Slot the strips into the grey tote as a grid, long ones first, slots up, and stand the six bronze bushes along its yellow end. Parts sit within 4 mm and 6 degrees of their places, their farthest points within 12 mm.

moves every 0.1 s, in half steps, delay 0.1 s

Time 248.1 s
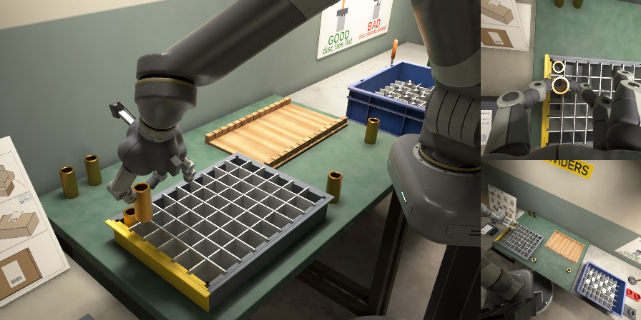C530 R453623432473590536567490574027t500473675i530600675m500523677r470595677e556510412

R499530502
R500536500
R502540501
R502542501
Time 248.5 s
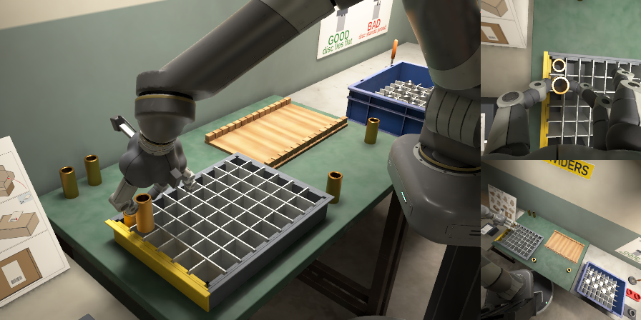C530 R453631432474590536567490574027t500473675i530600675m500523677r470595677e553513410

R502542501
R502540501
R500530500
R500520500
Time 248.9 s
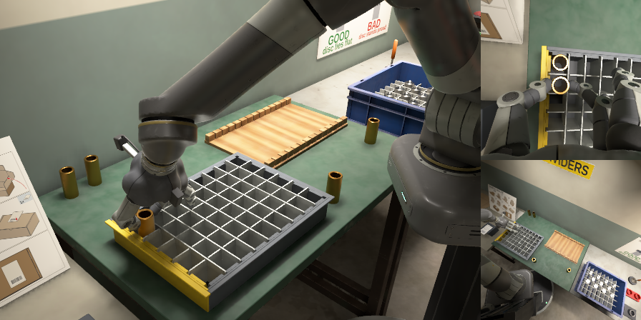C530 R453640432474590536567490574027t500473675i530600675m500523677r470595677e549517408

R501514498
R501512498
R500506500
hold
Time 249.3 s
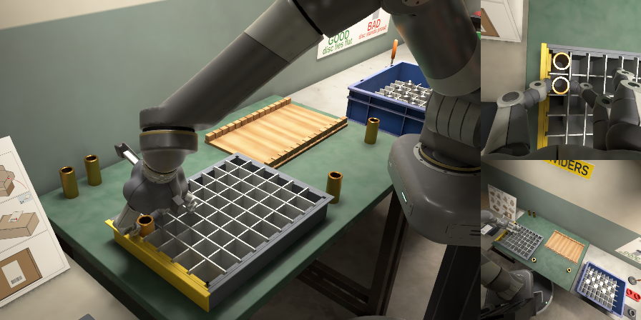C530 R453642432474590536567490574027t500473675i530600675m500523678r470596676e549518407

hold
Rt500512496m500482493
Rt500501500m500499500
R500502500t500498500m500501500
R500500500t500497500m500502500
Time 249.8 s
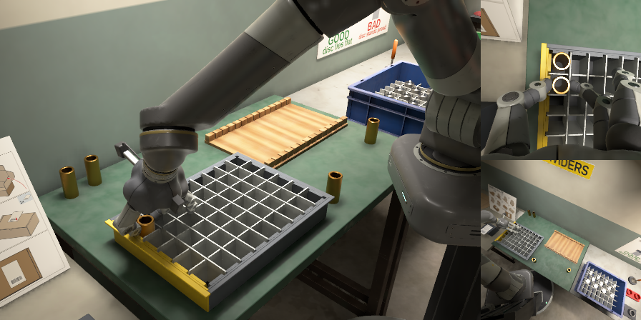C530 R453642432474590536567490574031t500473675i530600675m500526678r470595676e549518407

R500490500t500495500m500502499
R499476502t500490500i500507496m500508499r500506497
R493456506500502500500i500514491m500511500r500517490
R483442515i500515490m500509500r500519489
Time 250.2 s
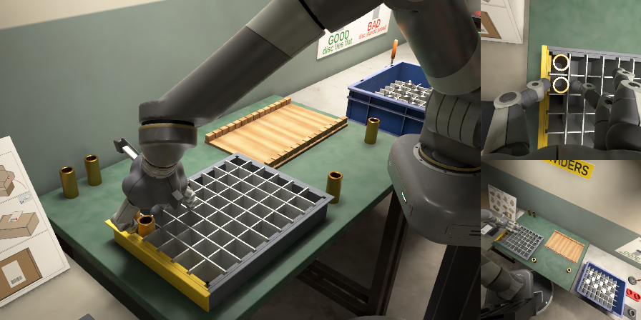C530 R452636432474590536567490574045t500465675i530606671m500533678r470601673e550516409

R463450535500502500500i500514490m500504500r500518488
R442470554502504501500i500512490r500514489
R427488564502506501500i500509493r500510492e451526532
R424496567501504503500i500506495
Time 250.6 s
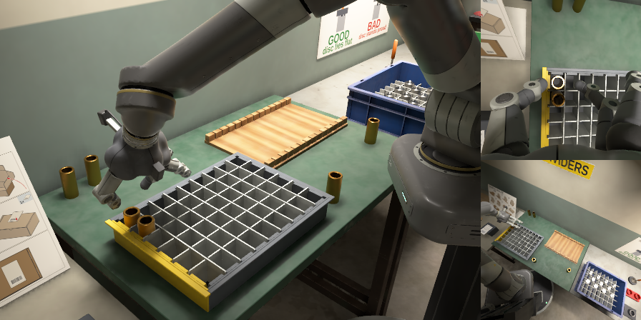C530 R441629443475589537569490572052t500462675i530621660m500537678r470621660e544518415

R425498569501504503500t500499500r500503497
R426500567501504503500t500499501i500501499r500501499
R423500564501504503500
R425500565501504503500
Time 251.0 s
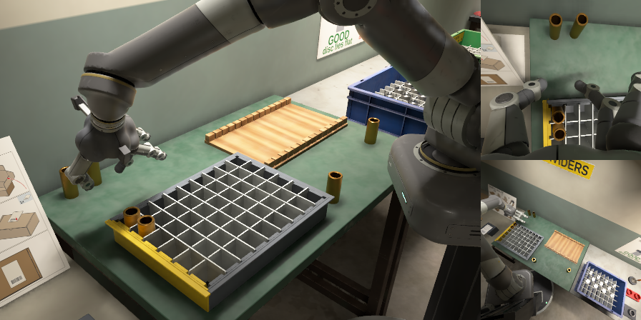C530 R424629457476589539572489569053t500461676i530624657m500537678r470624657e531528422

R424500567501504503500
R424500567501504503500
R427502564503504503500
R433504559502504505500
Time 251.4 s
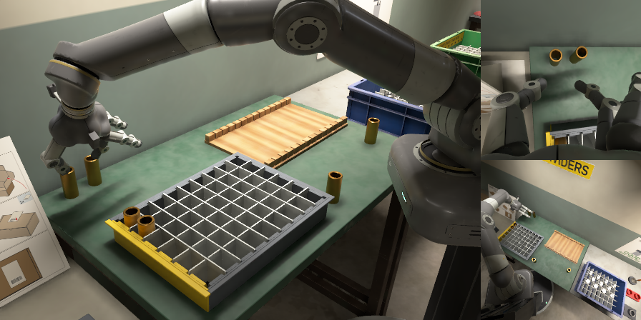C530 R408629472477588541574489566053t500461676i530624657m500537678r470624657e519543432

R443506551
R457510539501502503500
R474514522
R487514510
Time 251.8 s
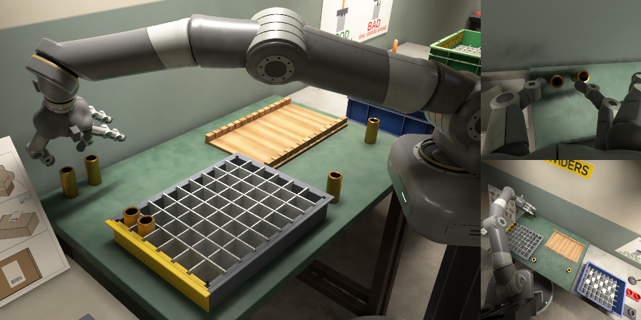C530 R398631481476588542576489564053t500461676i530624657m500537678r470624657e512558440

R495506502
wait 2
R500500500
R500502500t500505500m500496500
R501518498
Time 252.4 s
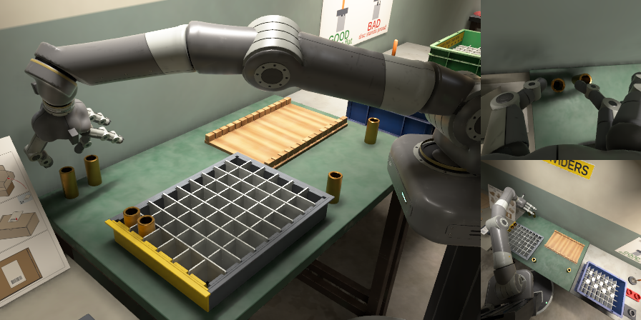C530 R398632481476587542576490565053t500461676i530624657m500537678r470624657e512559441

R501534496t500505500m500496500
R501542498t500506500m500496501
R501542498t500506500m500496501
R501532498t500505500m500495500
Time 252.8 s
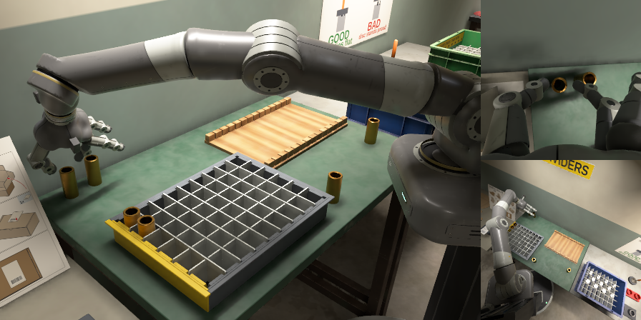C530 R398639481476587542576490565042t500467676i530624657m500532678r470624657e511562440

R500518500t500505500m500494500
R500508500t500505500m500494500
Rt500501500m500494500
Rt500501500m500499500
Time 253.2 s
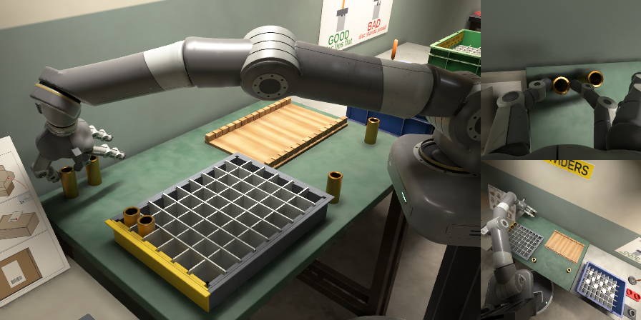C530 R398643480476587542576490565032t500472676i530624657m500527679r470624657e511563440

Rt500509497i500497503m500486495r500497503
Rt500519493i500493506m500473489r500493506
Rt500525490m500464483r500493506
Ri500492506r500492506
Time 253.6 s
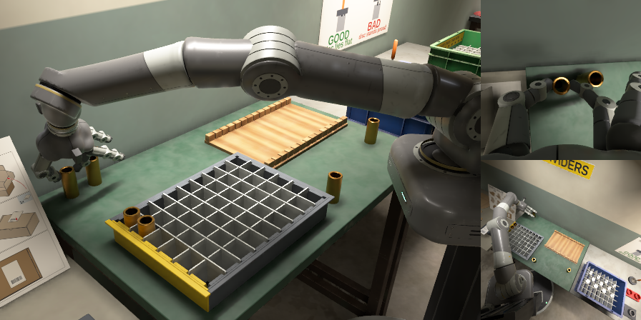C530 R398643481476587542576490565028t500474675i530619662m500525678r470619662e511563440

R500496500i500492506r500492506
R500486500i500492506r500492506
R500468500i500492505r500492505
R500440500i500492505r500492505
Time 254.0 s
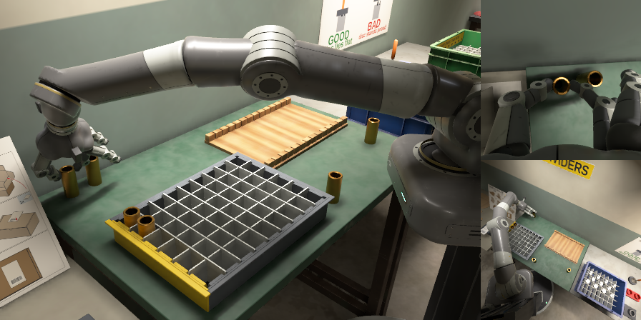C530 R398641481476587542576490565028t500474675i530610668m500525678r470610668e511562440

R503418497i500492505r500492505
R513412488i500492505r500492505
R527420476
R546444460500498500500
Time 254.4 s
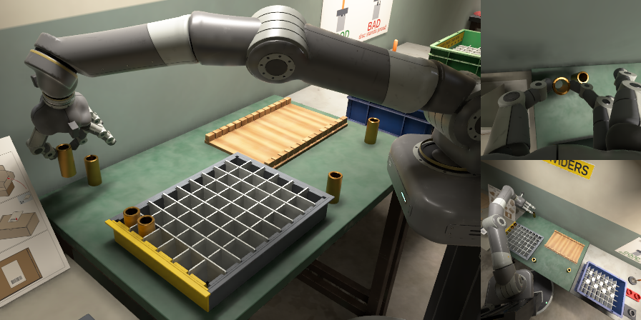C530 R400624478475587542575490565028t500474675i530601674m500525678r470601674e515551437

R563466445500496500500
R575482435500496500500
R581492431501496498500e564420452
R585498428501496498500
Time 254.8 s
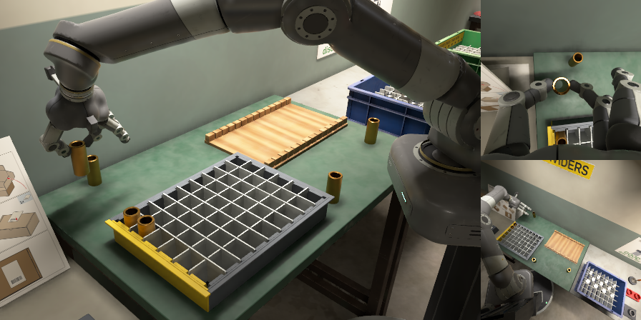C530 R416619464473587541573491568028t500474675i530600675m500525678r470600675e528531426

R583498428501496498500
R584498426501496498500
R584498426499496497500
R583498428501496498500
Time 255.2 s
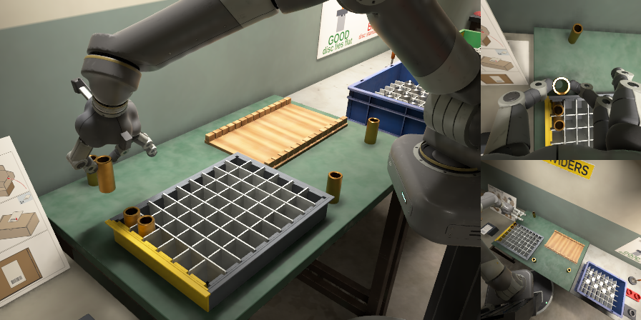C530 R434619448472587540570491570028t500474675i530600675m500525678r470600675e544518417

R582498429501496498500
R583500428
R579498431501496498500
R569500439
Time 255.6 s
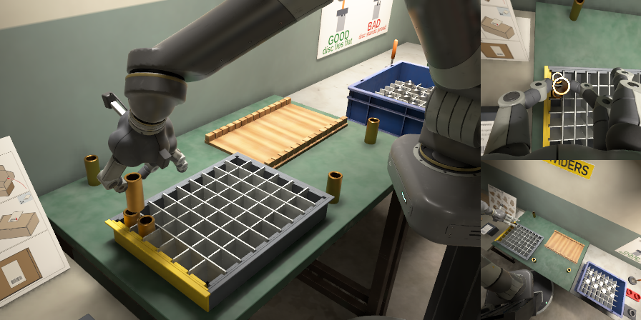C530 R452619432470587539568490573027t500474675i530600675m500525678r470600675e558510411

R556504451500498500500
R537510467
R520514482
R507510494501500498500
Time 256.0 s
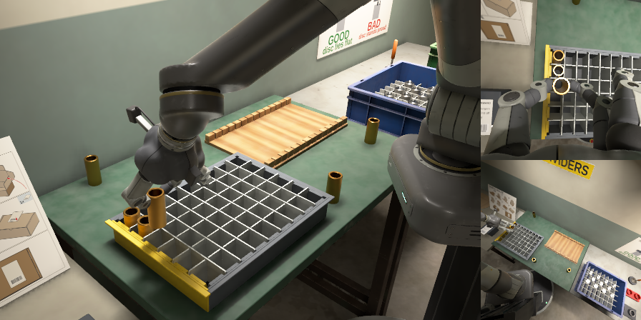C530 R461621425470587539567491573027t500474675i530600675m500525678r470600675e564508408

hold
hold
hold
R500512500
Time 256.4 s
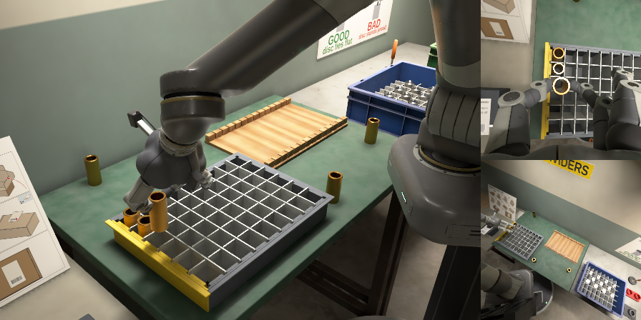C530 R461622424470587539567490574027t500474675i530600675m500525678r470600675e564508408

R498526499
R498536499
R500542500e481514494
R501550503e478518491
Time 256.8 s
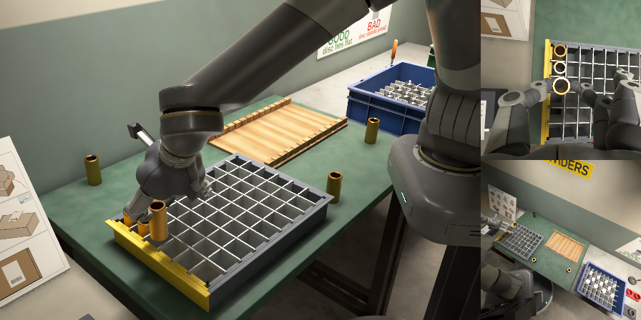C530 R461630424470587539567490574027t500474675i530600675m500525678r470600675e561511406

R499552502
R501544498
R501530498
R502520501
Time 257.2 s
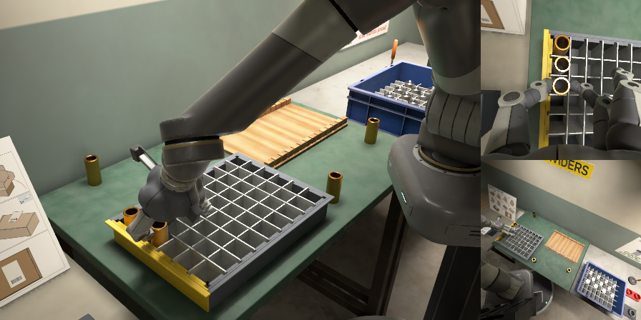C530 R461640424470587539567490573027t500474675i530600675m500525678r470600675e557516402

R502516501
hold
hold
hold
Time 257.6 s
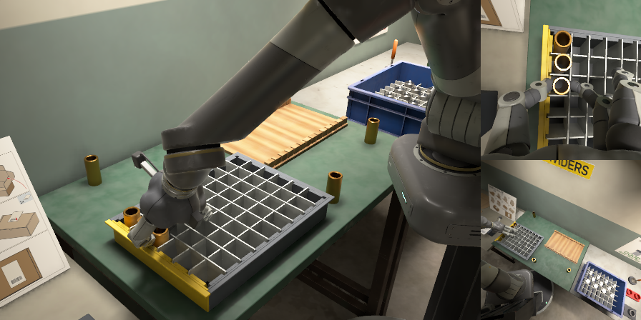C530 R461642424470587539567490574027t500474675i530600675m500525678r470600675e556517401

R500502500t500517494m500473489
R500500500t500506498m500490497
Rt500499500m500501500
R500496500t500498500m500502500
R500486500t500496500m500502500
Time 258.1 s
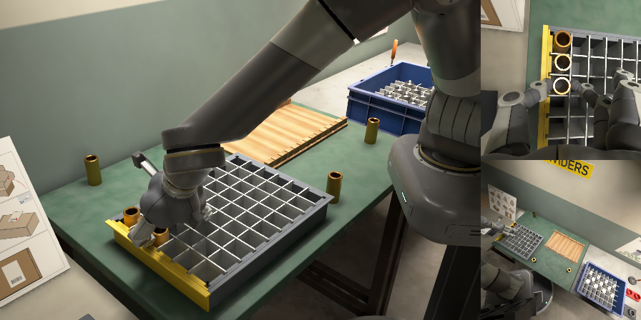C530 R461642424470587539567490574031t500474675i530600675m500527678r470600675e556517402

R499474502t500495500m500503500
R494454510t500490500i500512493m500509499r500512493
R483442521i500515491r500518488
R464452546498500499500t500493500i500514491m500506500r500518487
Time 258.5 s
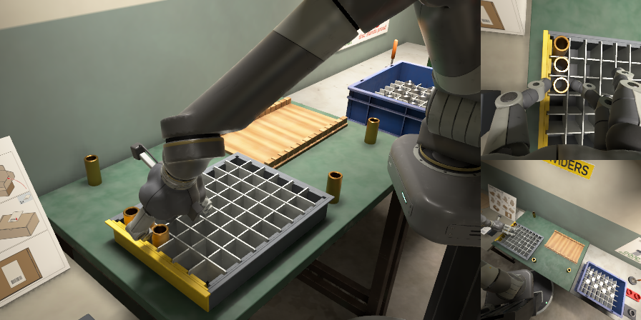C530 R460634426470587539567490574043t500467675i530605672m500533678r470605672e558513405

R449472568i500509493r500514489
R440488580499500497500i500506495r500509493
R440496581i500505496r500506495
R439498583498500499500
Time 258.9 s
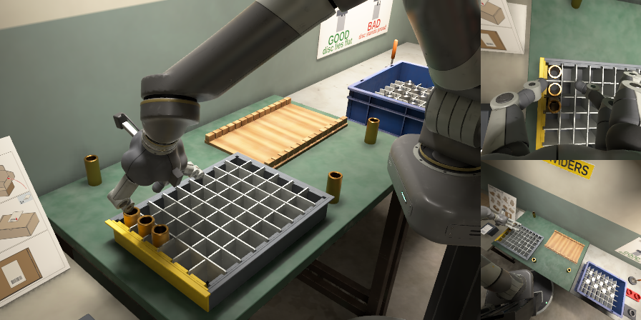C530 R449629441472588538567490574052t500462675i530615666m500537678r470623658e550514414

R439500583i500505495
R436500584i500505496r500503497
R438500581498500499500i500505496
R440498581i500508493
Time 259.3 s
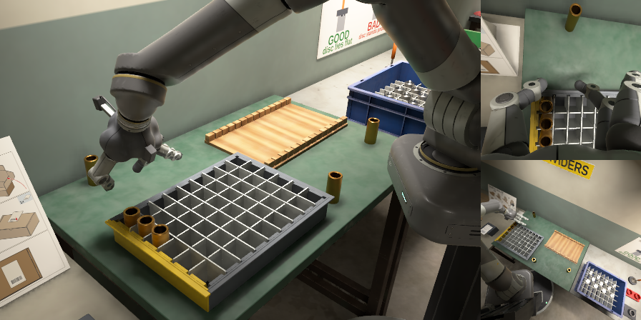C530 R435629459472589537567490574052t500462675i530618663m500537678r470621660e538520424

R439500583i500505496e453530559
R439500583e452536561
R439500583498500499500e454544557
R441500578i500502498
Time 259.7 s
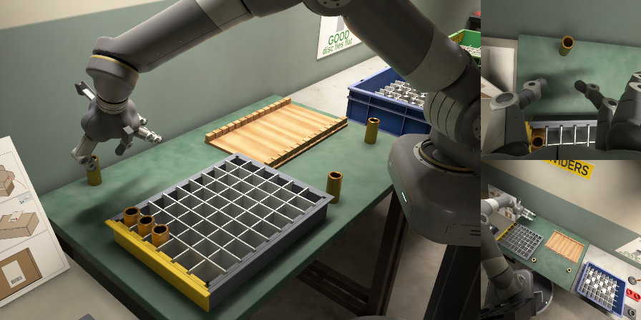C530 R421629477473589537567490574052t500462675i530623658m500537678r470622659e527529436

R444502575
R454508561
R464512548497498501500
R478512528
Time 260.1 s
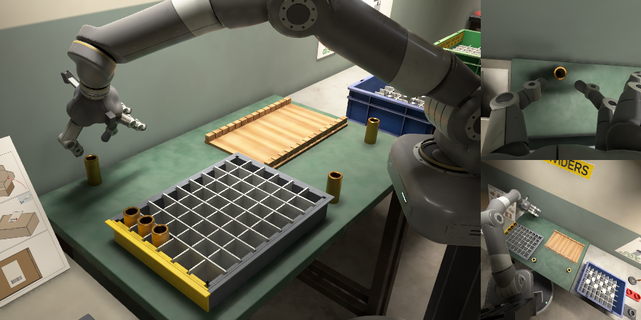C530 R410630492474590536567490574052t500462675i530623659m500537678r470622659e519540446

R490512513
R497508503502500501500
hold
hold
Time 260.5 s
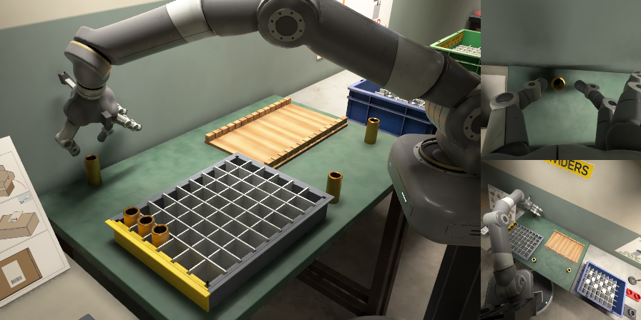C530 R408632495474590536567490574052t500462675i530623659m500537678r470622659e518542448

hold
hold
R501516498t500503500i500502498m500496500r500503497
R503534497t500504500m500495500
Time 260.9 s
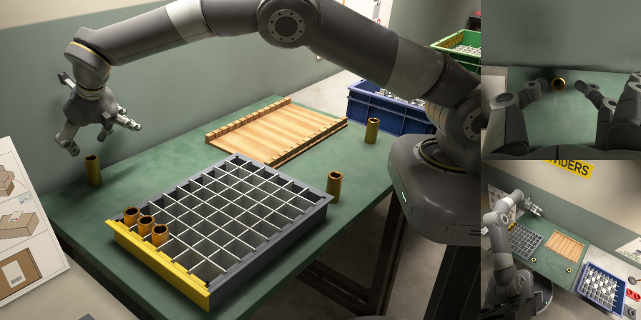C530 R408633495474590536567490574052t500462675i530623659m500536678r470622659e518543448

R503544497m500495500
R501542498t500504500m500495500r500503497
R500534500t500504500m500495500
R500520500t500504500m500495500
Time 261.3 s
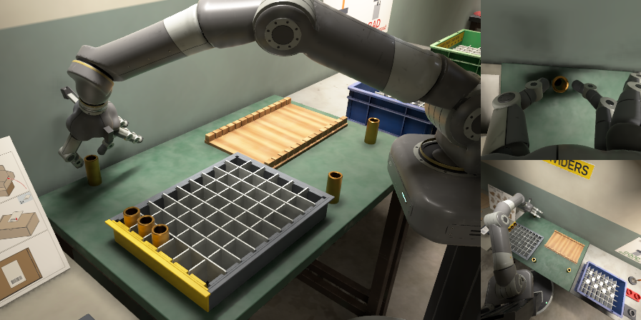C530 R408642495474590536567490574041t500466675i530622659m500530678r470621660e516546447

R502508501t500504500m500495500
Rt500504500m500495500
R500500500t500504500m500495500
Rt500504501m500499500
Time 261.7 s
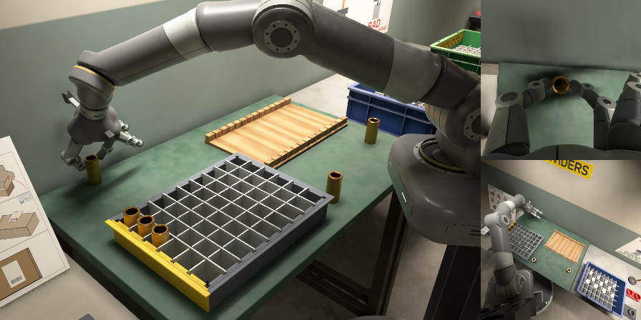C530 R408643495474590536567490574032t500471676i530622659m500526678r470621661e516546447

Rt500503499i500502498m500493498r500503497
Rt500512496i500499501m500479492r500500499
Rt500520492i500495504m500467485r500497503
R500498500t500522491i500492506m500465483r500494505
R500488500t500522492i500491507m500465484r500494505
R500472500i500492506r500493505
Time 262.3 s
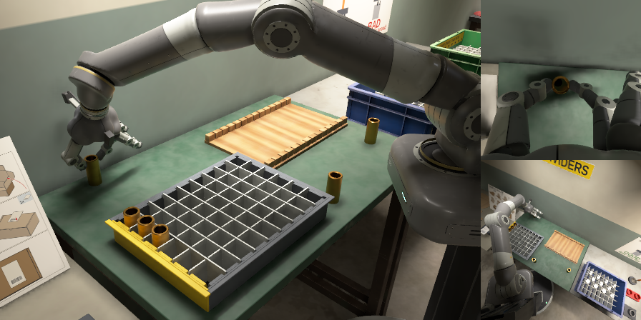C530 R408643495474590536567490574028t500473675i530616665m500523677r470616665e516546447

R500446500i500492505
R501426498r500496503
R506416491i500495503r500496503
R516420481i500493504
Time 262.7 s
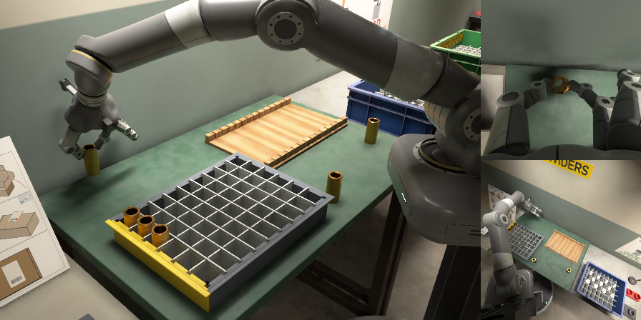C530 R408631494474590536566490574028t500473675i530607671m500523677r470610669e519540446

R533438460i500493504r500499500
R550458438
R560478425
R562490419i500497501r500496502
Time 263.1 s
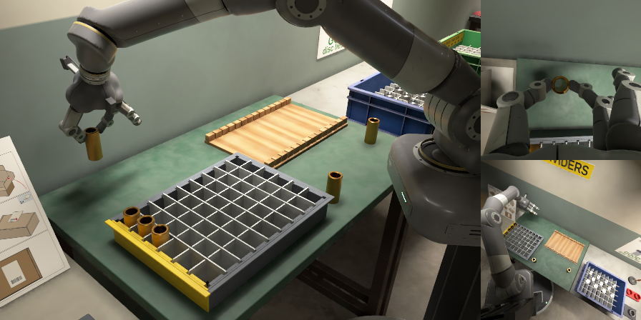C530 R417619484473590536566490574028t500473675i530600674m500523677r470607671e529526438

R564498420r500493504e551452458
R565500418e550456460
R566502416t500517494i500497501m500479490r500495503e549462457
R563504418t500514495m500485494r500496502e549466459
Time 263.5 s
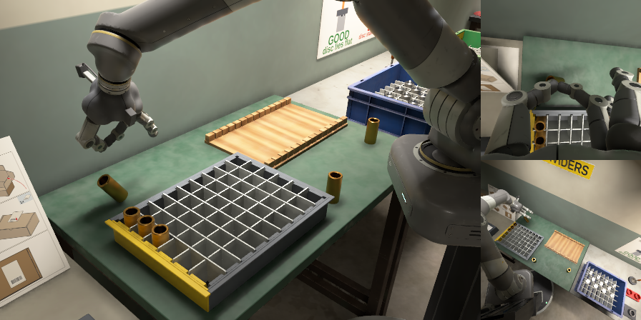C530 R431619466473589536566491574000t500484671i530597675m500502669r470601674e540516428

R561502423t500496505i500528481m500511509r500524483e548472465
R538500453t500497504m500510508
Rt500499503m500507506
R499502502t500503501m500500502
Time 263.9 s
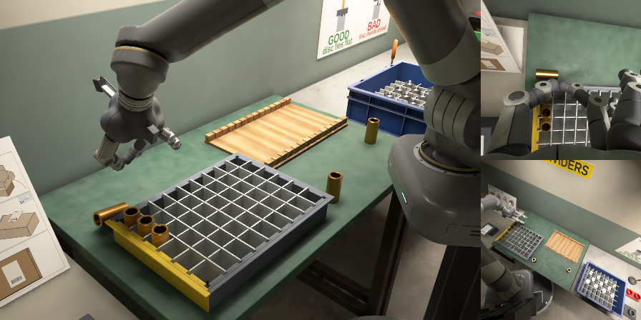C530 R441619453473589536567490574005t500482675i530620661m500510677r470620661e547512423

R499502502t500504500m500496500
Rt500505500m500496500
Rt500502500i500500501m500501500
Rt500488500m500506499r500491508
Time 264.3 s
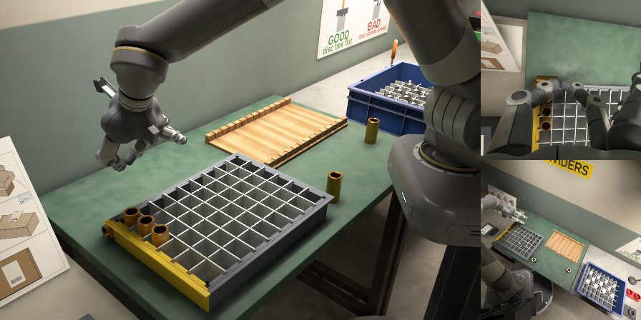C530 R441619453474590536567490574000t500486676i530624657m500508678r470624657e547512423

Rt500486501m500508501r500488510
Rt500485501m500514504r500487510
Rt500483501m500514504r500487509
Rt500483501m500514504r500488508
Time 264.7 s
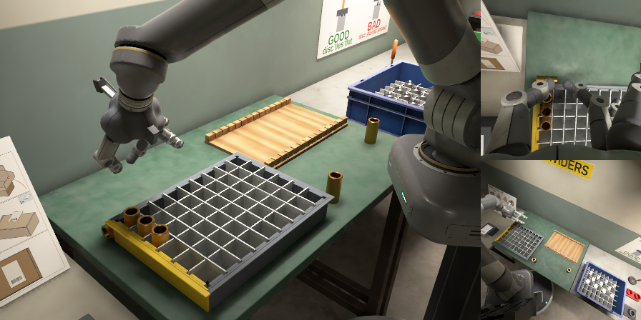C530 R441619453474590536567490574023t500473677i530624658m500519680r470612668e547512423

Rt500483500m500515503r500488507
Rt500484499m500515502r500491505
Rt500484499m500515502r500495502
Rt500489499m500515501r500496502
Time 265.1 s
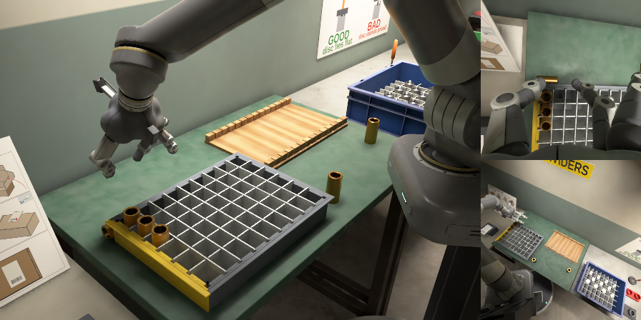C530 R441619453474590536567490574059t500454677i530624658m500536684r470599675e547512423

Rm500515500r500495502
Rm500515500r500494502
Rm500515499
Rm500515499r500496501
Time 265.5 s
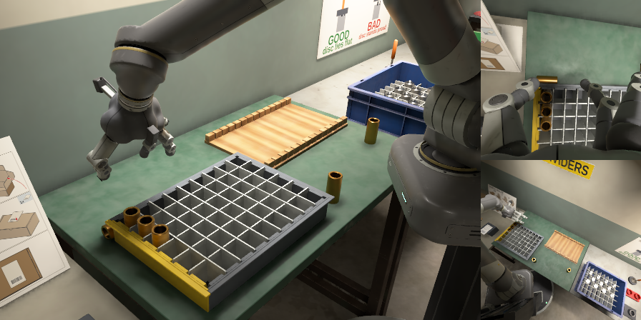C530 R441619453474590536567490574085t500446676i530624658m500554684r470592678e547512423

R500502500498498499500m500515498r500494502
R496506499495498496500m500515498r500494502
R491514501490496492500m500515497r500494501
R485524500486492488500m500515496r500496501
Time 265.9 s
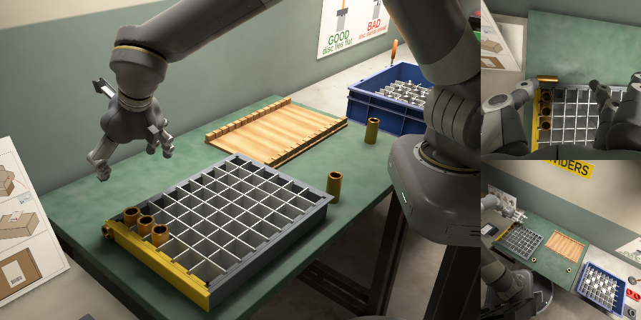C530 R440620453475591533565490575104t500446676i530624658m500572682r470586680e545513426

R484528502483488483500m500515496r500496501
R483530500482488480500m500515495r500495501
R481532499481488482500m500514494
R481532499481488482500m500514494r500496500
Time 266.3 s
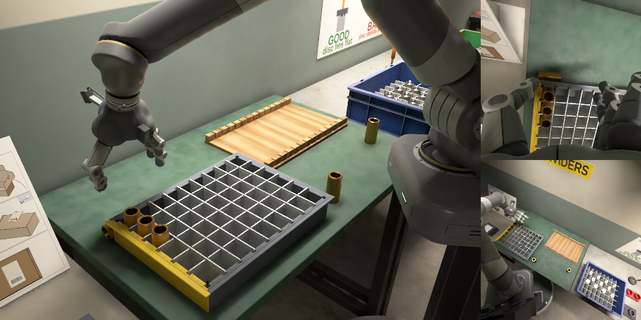C530 R437626452486597520558492581121t500446676i530624658m500591677r470581681e535520434

R482530501482488480500m500514493r500496500
R480532501483488478500t500501499m500514492r500496500
R481534499483488478500t500504499m500513492r500495500
R481532499485488479500t500505498m500513491r500495500
